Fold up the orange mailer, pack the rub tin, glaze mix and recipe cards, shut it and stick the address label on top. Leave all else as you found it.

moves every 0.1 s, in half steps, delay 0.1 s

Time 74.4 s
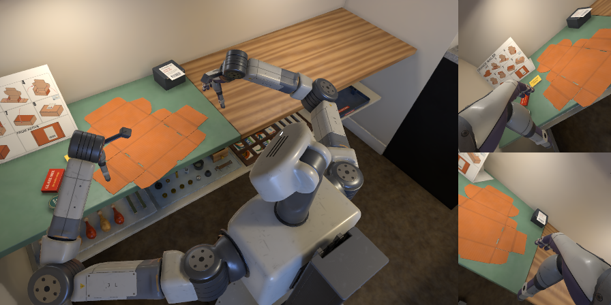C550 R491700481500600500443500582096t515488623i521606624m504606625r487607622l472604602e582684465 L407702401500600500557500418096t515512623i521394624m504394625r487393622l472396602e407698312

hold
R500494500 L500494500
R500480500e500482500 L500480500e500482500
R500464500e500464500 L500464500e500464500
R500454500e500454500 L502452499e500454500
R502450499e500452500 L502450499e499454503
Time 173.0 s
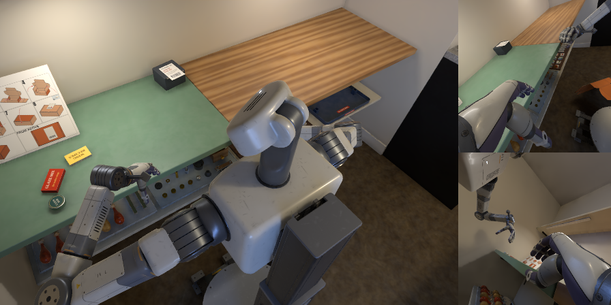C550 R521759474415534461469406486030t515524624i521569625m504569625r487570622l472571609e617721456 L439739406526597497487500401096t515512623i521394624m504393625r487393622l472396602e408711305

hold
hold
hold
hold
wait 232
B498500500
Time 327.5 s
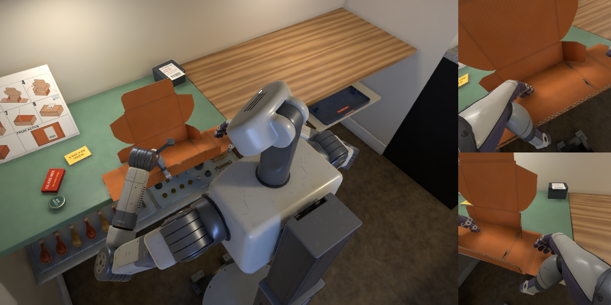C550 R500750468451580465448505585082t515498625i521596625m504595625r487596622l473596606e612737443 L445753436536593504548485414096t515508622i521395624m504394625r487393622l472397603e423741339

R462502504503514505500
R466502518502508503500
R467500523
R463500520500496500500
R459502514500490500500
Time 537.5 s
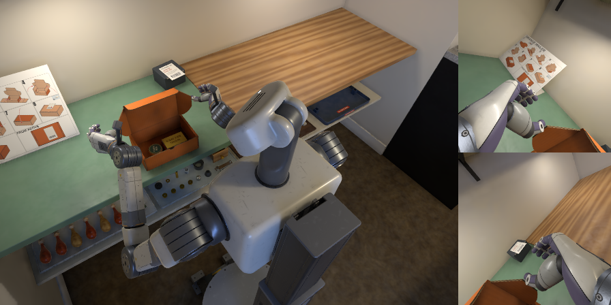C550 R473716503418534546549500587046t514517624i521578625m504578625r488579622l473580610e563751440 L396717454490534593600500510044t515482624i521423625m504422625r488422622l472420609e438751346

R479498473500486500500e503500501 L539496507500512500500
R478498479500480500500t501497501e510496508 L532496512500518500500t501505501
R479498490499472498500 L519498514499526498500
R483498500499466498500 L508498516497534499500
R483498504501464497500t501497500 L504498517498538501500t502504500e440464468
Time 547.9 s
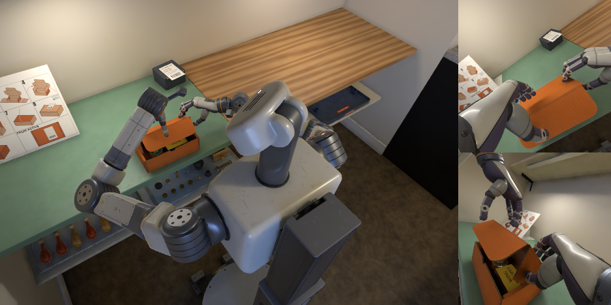C550 R465731480435573478424443531041t515521624i521578626m504575625r488571622l473573610e591729463 L445716456513599499555492417078t515500624i521406626m504407625r488406622l472405607e412706374

R500500500 L509538506
Rm500500501 L501522502
L500508500
hold
Rm500499500r500499500l500499500
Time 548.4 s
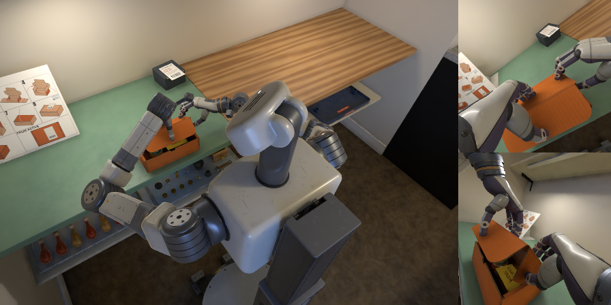C550 R465731480435573478424443531042t514520624i521578626m504575626r488571622l473573610e591729463 L448723458511599499556492418079t515500624i521406626m504406625r488406622l472405607e414710376

R501498502t501496501i501500500m500503500r500507500l500507500 Lt500492501i500505500r500505500l500505502
R508494512 L499506498505502504500t500486501i500511500r500511500l500510502
R516488520t500497500 L501510497513502508500t500487500i500511500r500511500l500511502
R520484525 L501510497517502510500t500495500i500502500m500502500r500500499l500499500
R521482524i499500500r500501500 L501510497518500512500r500499500
R521484524 L501510497518500512500t500496500i500503500m500506500r500501500l500500499e491508477
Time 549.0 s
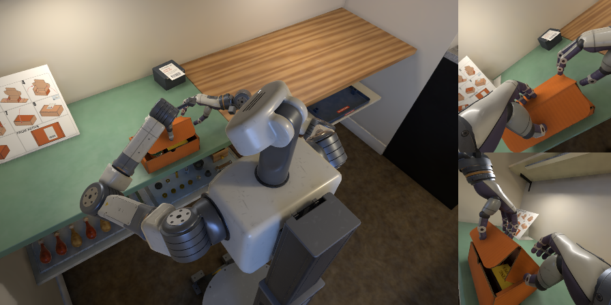C550 R468728483435573478424443531047t515516624i522578626m504578626r488578622l473580610e593727464 L447724458506600506555502417064t515490625i521414626m504407625r488414622l472414610e413712373

R519486524 L499510498520500511500t500495500i500503500r500501500
R510492515 L499510498521500513500t500495500i500504500l500504500
L500510500519500514500t500495499i500504500m500504500r500501500l500503500
L500510500519500514500t500495499i500504500r500501500l500503500
L500510500521500513500t500495500i500504500m500504500l500503500
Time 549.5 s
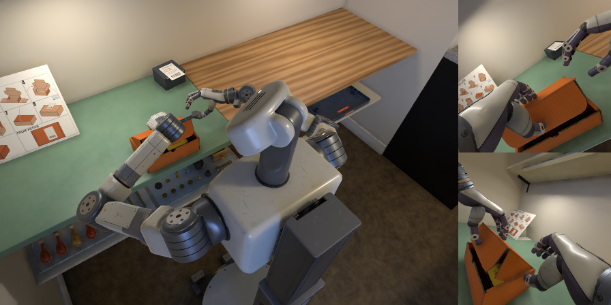C550 R471725487435573478424443531047t515516624i521578626m504578626r488578622l473580610e595725464 L447726458495597523554522419056t515485624i521416625m504413625r488414622l472416609e412715367

L500510500518500512500t500496500i500505500m500503500r500501500l500503500
L499510498517500510500t500496500m500503500l500503500
Lt500496500i500505500m500503500l500503500
L498506501504500502500t500496500m500503500r500501500l500503500
Lt500496500i500505500m500503500l500503500
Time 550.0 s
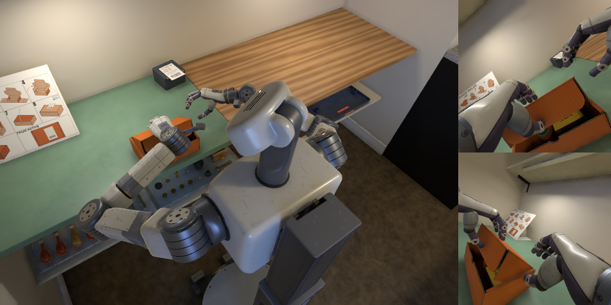C550 R471725487435573478424442531047t515516624i521578626m504578626r488578622l473580610e595725464 L447728458486592537551539423047t516481624i521420626m504418625r488415622l473421609e412718362

Lt500495499i500505499
Lt500495499m500503499r500501500l500502500
Lt500495499
Lm500503500
Lm500502500r500501500
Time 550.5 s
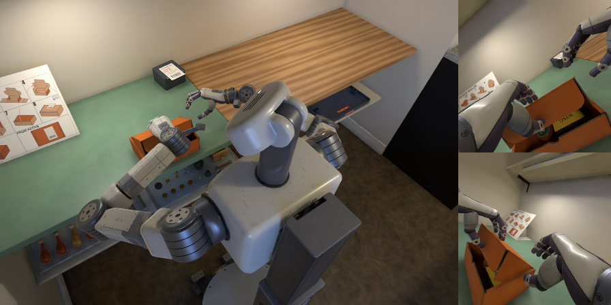C550 R471726488435573478424443531047t515516624i521578626m504578626r488578622l473580610e595725464 L447728458486592538551539424043t515479624i521422625m504421625r488417622l473424609e412719362

L502504499501500502500
L504512495509500506500t500497500
L506522491515500511500t500498500i500503500
L507528488519500514500t500499500i500502500m500501500
L506528491519500514500t500499500
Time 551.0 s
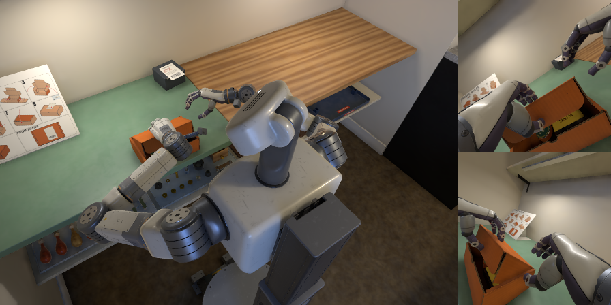C550 R471726488435573478424443531047t515516624i521578626m504578626r488578622l473580610e595725464 L447730458482588543549546426043t515480624i521422625m504421625r488417622l473424609e412721360

L506528491519500514500t500501500e504520473
L504526492518500512500i500502500
L502516496512500507500m500501500
Lt500498500
Lt500494500i499503500r500501500
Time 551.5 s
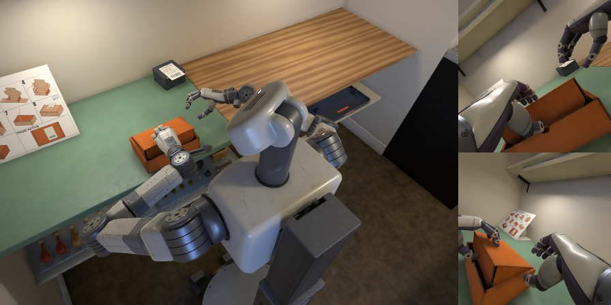C550 R471726487435573478424443531047t515516624i521578626m504578626r488578622l473580610e595725464 L448735456473579556544562434046t516482624i521421625m504420625r488417622l473424609e414726354

hold
R502500506503502501500t500505500i500494500m500494500r500495500l500495500 L500502500497500499500t500496500i500502500
R510496522507510503500l500492500 L502498499487498492500t500500499i500501500m500501500r500499500
R519494538511518505500t500505500i500494500m500494500r500495500l500497500 L504496495477498484500t500503500i501499500m500499500r500498500l500499500
R521492549514522507500t500504500i500496500m500496500r500495500l500497500 L507496493472498480500t500505500i500497500m500497500r500496500l500496500
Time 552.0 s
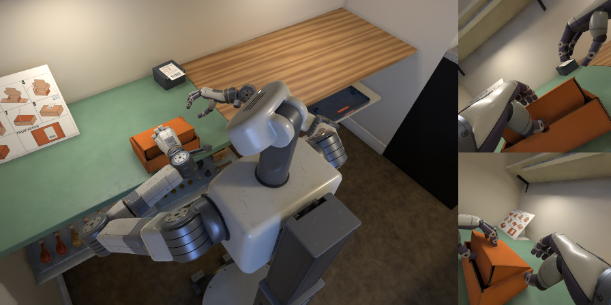C550 R472725489434573482426441532039t515519624i521573626m504574626r488575622l473575610e596725464 L449735456474581553545558433046t515481624i521421626m504420625r488418622l473424609e414726355

R517494554517524508500t500504500 L508498490472500480500t500506500i500496500m500496500r500494500l500493500
R508498558517524508500t500504499i500496499m500498499 L508500490472500480500t500514500i500488499m500488499r500488500l500485499
R495504559516524506500t501515497i500491498m500495499 L506502491473500482500i500488499m500489499r500493500e499484523
R483510565516526506500t500501500i500501500m500499500 L506504491473500482500i500490499m500491499r500497500e497484521
R475514566517526508500t500497501m500501500 L504508495476500482500e500488517
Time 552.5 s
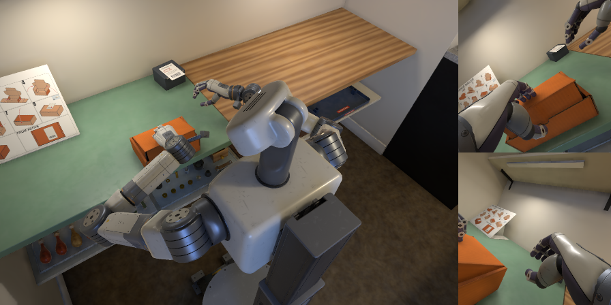C550 R475724505429570507437432537025t515527623i521566625m504568625r488570622l473573610e598726462 L451735452489595531554532422074t515495625i521407625m504405625r488407622l472410608e414722361

R471516568517526508500 L504510495476500482500i499498500r500502500l500499500
R469516567519526506500m500501500 L502508496477500484500i500504501m500501501l500499500
R469516567519526506500 L501508497478500486500i500505501m500503501r500503500l500499500
R469516567516526506500 L500510500482500488500m500505501
R469516567516526506500 L500510500486500490500i500502500m500507501
